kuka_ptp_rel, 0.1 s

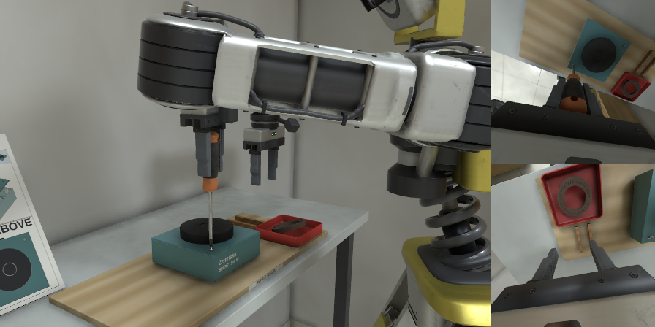R joints 103 80 -104 134 -90 88 -100, 308 -295 134, 0 -1 -100, 45 89 0, 60. L joints 98 17 -82 103 99 -98 -110, 373 8 219, 0 0 -100, -28 -96 0, 33. Torso joints 409. Base. Camera 220 721 368, 13 -97 -19, -99 -13 0

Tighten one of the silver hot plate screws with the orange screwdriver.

L: PTP_REL {A1 0.26, A2 0.09, A3 -0.16, A4 -0.09, A5 0.31, A6 0.22, A7 10.75}
L: GRIP(23.0)
